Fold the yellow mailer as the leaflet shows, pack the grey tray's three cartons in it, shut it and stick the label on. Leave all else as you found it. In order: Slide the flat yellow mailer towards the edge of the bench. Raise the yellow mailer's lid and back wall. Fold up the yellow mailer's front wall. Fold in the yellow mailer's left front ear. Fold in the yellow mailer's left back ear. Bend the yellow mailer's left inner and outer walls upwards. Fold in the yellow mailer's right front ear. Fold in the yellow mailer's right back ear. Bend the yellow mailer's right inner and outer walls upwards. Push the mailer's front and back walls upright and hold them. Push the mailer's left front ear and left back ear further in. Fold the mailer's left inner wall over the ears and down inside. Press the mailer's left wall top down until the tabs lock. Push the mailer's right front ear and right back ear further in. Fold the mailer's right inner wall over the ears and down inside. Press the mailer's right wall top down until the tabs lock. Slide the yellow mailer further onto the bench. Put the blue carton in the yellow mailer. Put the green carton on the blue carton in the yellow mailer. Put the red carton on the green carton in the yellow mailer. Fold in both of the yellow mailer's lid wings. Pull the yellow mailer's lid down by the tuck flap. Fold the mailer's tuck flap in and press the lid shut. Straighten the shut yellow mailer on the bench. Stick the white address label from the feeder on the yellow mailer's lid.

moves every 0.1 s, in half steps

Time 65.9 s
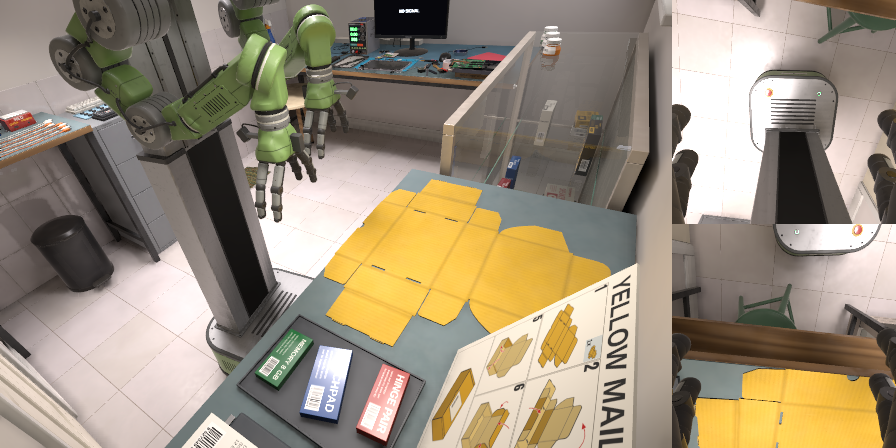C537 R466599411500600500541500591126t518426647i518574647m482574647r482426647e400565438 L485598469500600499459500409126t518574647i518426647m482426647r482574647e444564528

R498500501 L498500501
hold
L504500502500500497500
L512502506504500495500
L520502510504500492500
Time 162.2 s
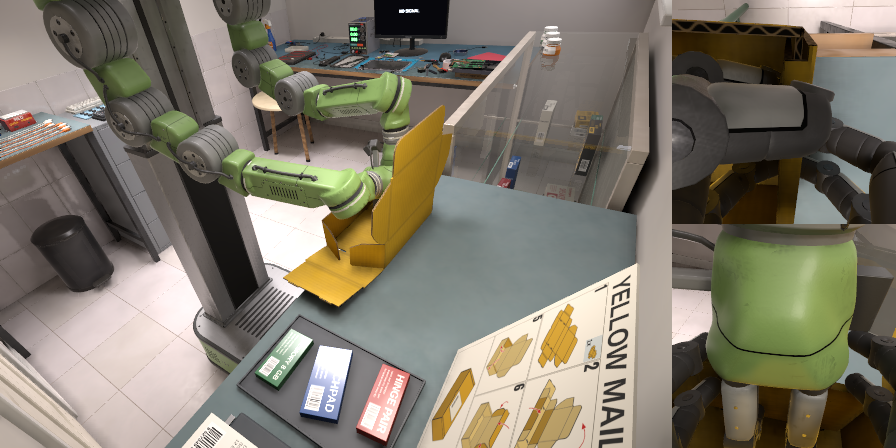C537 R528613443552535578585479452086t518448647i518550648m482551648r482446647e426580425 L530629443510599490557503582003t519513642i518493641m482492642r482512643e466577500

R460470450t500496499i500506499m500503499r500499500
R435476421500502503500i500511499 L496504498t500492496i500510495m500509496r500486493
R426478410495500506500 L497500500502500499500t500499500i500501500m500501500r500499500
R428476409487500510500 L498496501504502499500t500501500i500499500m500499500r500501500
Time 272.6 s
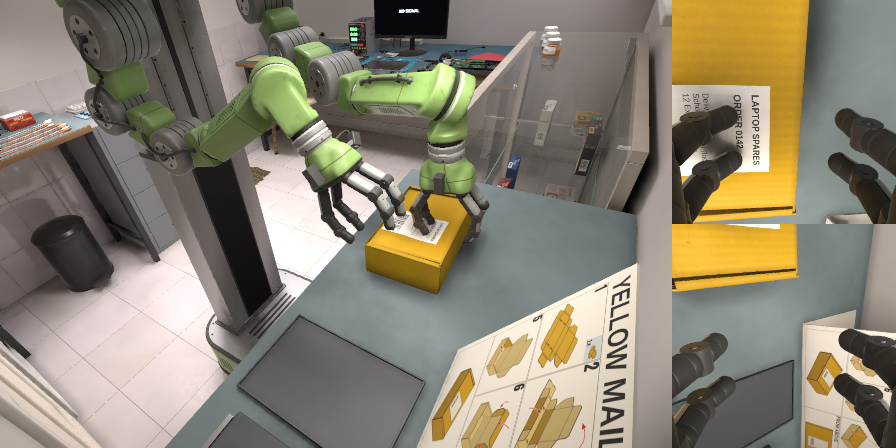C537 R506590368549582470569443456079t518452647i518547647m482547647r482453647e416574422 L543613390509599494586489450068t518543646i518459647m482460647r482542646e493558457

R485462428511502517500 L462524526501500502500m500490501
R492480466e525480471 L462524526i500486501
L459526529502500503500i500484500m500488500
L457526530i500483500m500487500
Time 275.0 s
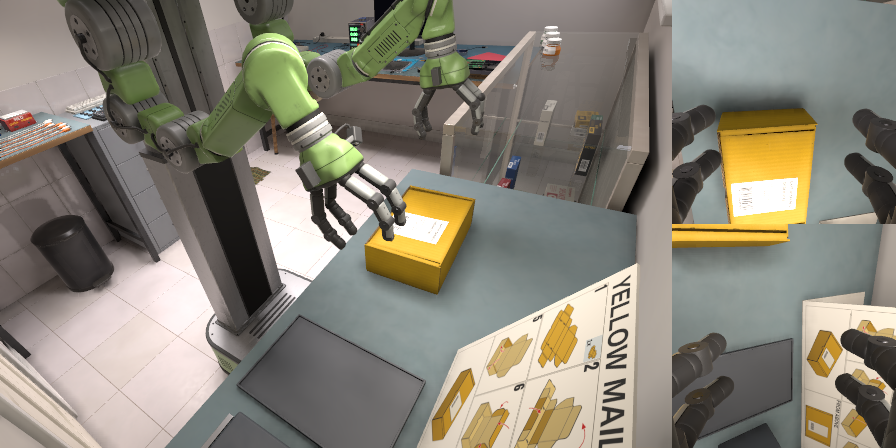C537 R504585358542587473573450453080t518452647i518548647m482547647r482453647e423568415 L554584440518598489584479450096t518556646i518444646m482444647r482556647e490563487

hold
hold
hold
R498498504 L497500502
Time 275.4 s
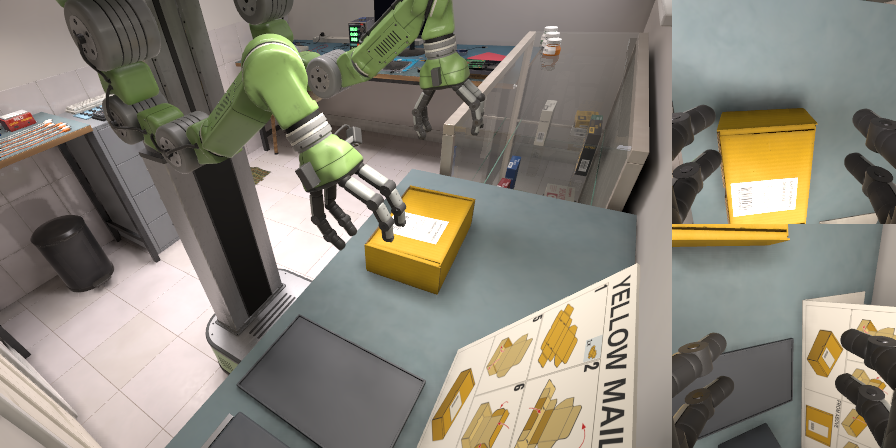C537 R504585358542587473573450453080t518452647i518548647m482547647r482453647e423568415 L554584440518598489584479450096t518556646i518444646m482444647r482556647e490563487

hold
Le488466507
hold
hold
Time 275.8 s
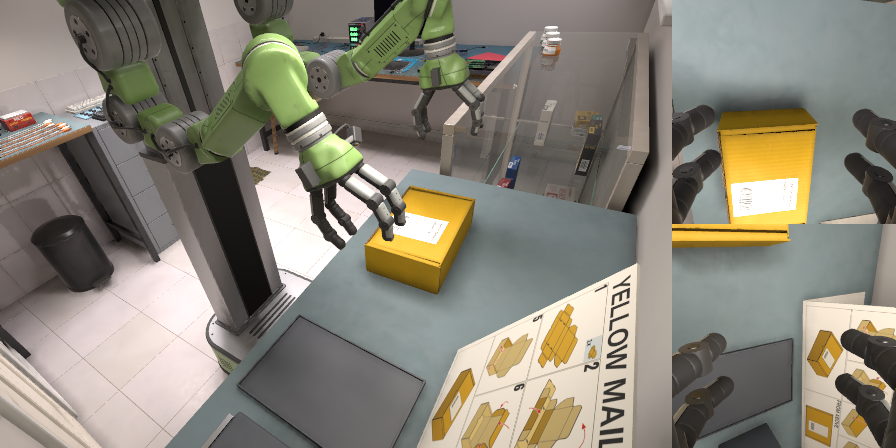C537 R504585359542587473573450453080t518452647i518548647m482547647r482453647e423569415 L554584440518598489584479450096t518556646i518444646m482444647r482556647e490563487

hold
hold
hold
hold
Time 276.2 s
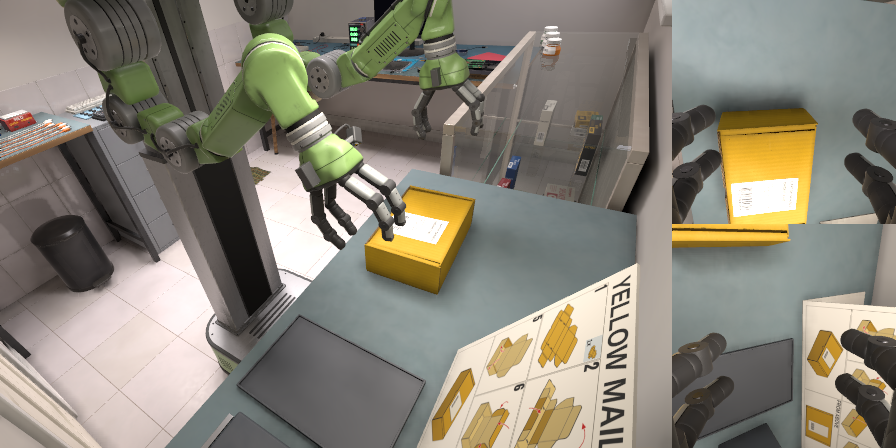C537 R504585359542587473573450453080t518452647i518548647m482547647r482453647e423569415 L554584440518598489584479450096t518556646i518444646m482444647r482556647e490563487

done
